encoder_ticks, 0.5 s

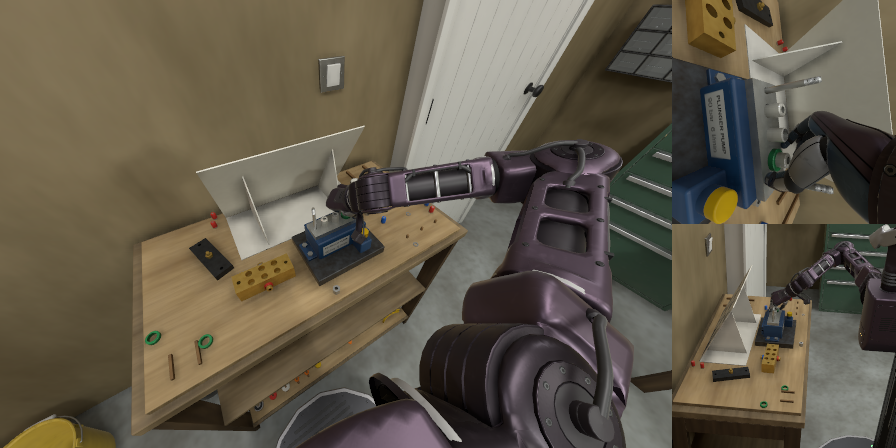R joints 112 75 -124 131 40 -60 33, 462 -287 132, 24 -45 -86, 87 48 -1, 24, tips 12 14 105, 12 64 106, 6 37 58, -8 34 51, -19 34 45. Torso joints 659. Base. Head -32 47. Camera 118 -45 540, 58 -36 -73, -53 -85 0
3323,2900,639,3541,2499,1364,2429,24,12,14,105,12,64,106,6,37,58,-8,34,51,-19,34,45,659,0,0,2048,1684,2582

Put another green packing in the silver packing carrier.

3371,2887,680,3560,2590,1313,2414,25,12,13,105,12,66,105,6,37,62,-8,34,55,-18,33,48,659,0,0,2048,1684,2582
